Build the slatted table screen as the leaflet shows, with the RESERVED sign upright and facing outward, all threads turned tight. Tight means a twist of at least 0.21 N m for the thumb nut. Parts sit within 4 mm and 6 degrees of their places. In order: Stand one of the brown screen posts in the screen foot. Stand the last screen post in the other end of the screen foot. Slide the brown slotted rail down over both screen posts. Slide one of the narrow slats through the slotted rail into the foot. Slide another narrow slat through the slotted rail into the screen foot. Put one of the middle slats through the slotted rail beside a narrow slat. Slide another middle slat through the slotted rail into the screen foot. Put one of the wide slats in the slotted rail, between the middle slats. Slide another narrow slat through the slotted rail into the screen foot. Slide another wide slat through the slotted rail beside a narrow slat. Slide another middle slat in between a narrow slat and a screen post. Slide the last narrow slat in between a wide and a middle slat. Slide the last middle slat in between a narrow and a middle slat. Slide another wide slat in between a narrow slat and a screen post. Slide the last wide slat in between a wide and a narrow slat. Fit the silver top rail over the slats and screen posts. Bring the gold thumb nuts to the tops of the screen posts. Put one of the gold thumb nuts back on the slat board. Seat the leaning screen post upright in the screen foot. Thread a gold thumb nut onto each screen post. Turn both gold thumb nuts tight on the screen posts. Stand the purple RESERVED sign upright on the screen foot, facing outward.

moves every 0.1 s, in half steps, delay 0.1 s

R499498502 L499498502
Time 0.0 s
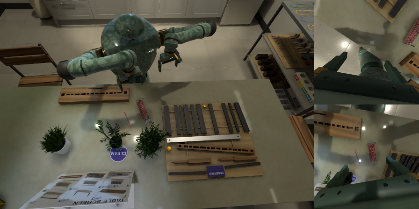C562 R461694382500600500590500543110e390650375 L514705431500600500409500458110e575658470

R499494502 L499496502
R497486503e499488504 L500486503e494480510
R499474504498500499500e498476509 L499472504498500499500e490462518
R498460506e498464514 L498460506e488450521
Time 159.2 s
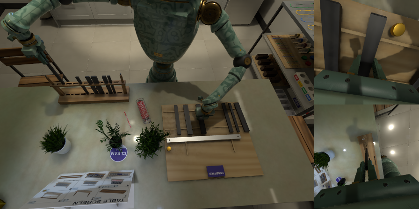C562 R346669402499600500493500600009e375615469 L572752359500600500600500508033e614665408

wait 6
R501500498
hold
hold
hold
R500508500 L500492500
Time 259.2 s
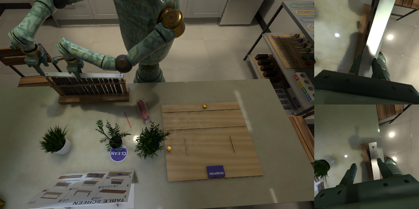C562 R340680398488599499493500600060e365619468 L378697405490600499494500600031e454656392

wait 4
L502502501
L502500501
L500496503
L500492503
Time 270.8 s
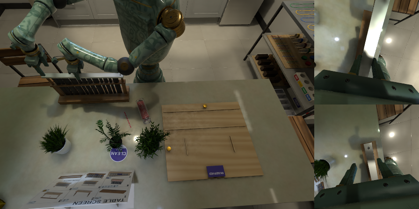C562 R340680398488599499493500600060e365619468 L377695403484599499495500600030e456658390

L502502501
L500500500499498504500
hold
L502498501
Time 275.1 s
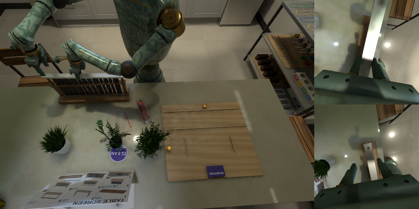C562 R340680398488599499493500600060e365620468 L377696403475597499496500600030e460661387

L501496508
L500500506502494501500
L500502506502494504500
L502502504500494506500
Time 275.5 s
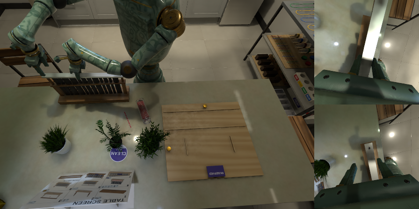C562 R340680398488599500493500600060e365619468 L377696404475597499495500600030e460661388

L500500503
L500500503
hold
hold
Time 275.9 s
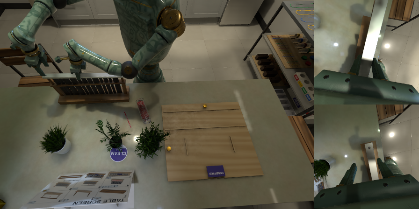C562 R340680398488599500493500600060e365619468 L377696404474596498495500600030e460662388

L500496503
L502494501
L503492500
L501492498500498500500
L501496496500500500500
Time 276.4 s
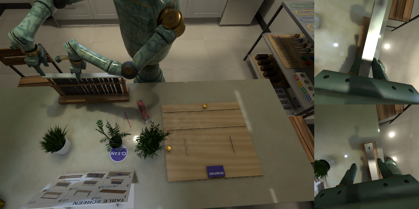C562 R340680398488599500493500600060e365619468 L377696403473596498495500600030e461662387

L501498496500500500500
L503502497500500503500
L501502498499500504500
L503502500499500504500
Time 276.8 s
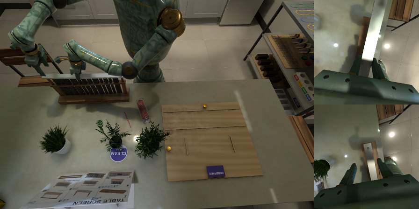C562 R340680398488599499493500600060e365619468 L377696403473596499495500600030e461662387

L502500501
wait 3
L500496500
L500494500
L500492503
L500490506500498503500
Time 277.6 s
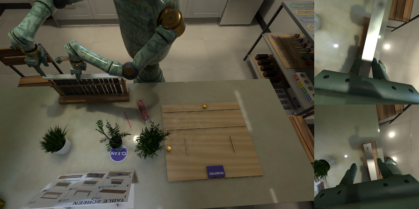C562 R340680398488599499493500600060e365620468 L377696402472596498496500600030e462663387

L502492507502496501500
L501494508502494501500
L501496508
L501500508500492503500
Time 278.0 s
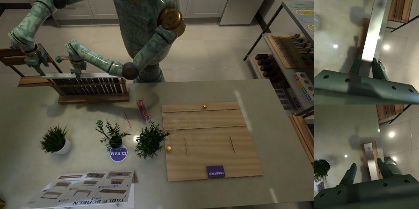C562 R340680398488599500493500600060e365619468 L377696403471596499495500600030e462663386

L500502506
L502502504500494506500
L500500503
hold
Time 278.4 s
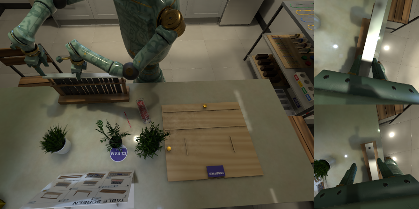C562 R340680398488599500493500600060e365619468 L377696404469595498494500600030e462664387

hold
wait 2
L502492504
L500484503
L500472503500494503500
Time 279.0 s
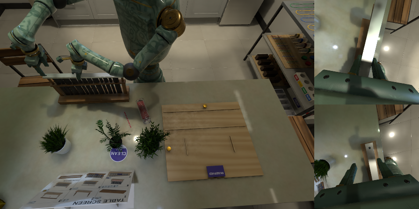C562 R340680398488599500493500600060e365620468 L377696404468595498495500600030e462664386

L502464501502494504500
L502468501
L502476501
L500486503500494500500
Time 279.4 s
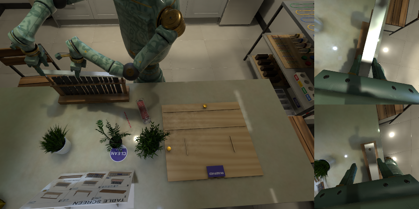C562 R340680398488599500493500600060e365619468 L377691404466594498494500600030e462662385

hold
hold
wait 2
L500496503501492498500
L500498503
